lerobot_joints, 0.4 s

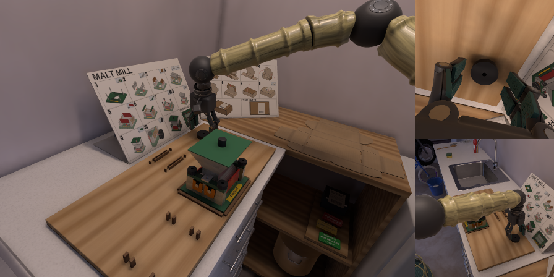R joints 122 32 37 78 -64 -71 120, 886 -359 972, 0 -19 -98, 100 -2 1, 76. Torso joints 611. Base. Camera 519 312 1363, 40 -77 -50, -86 -50 9
{"j1.pos": 122.3, "j2.pos": 32.0, "j3.pos": 36.6, "j4.pos": 78.3, "j5.pos": -63.8, "j6.pos": -70.9, "j7.pos": 120.3, "grip.pos": 67, "t1.pos": 610.6, "forward.pos": 0.0, "left.pos": 0.0, "turn_left.pos": 0.0}

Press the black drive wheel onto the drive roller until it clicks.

{"j1.pos": 121.6, "j2.pos": 32.1, "j3.pos": 36.1, "j4.pos": 78.3, "j5.pos": -63.9, "j6.pos": -69.9, "j7.pos": 120.3, "grip.pos": 67, "t1.pos": 610.5, "forward.pos": 0.1, "left.pos": 0.0, "turn_left.pos": 0.0}
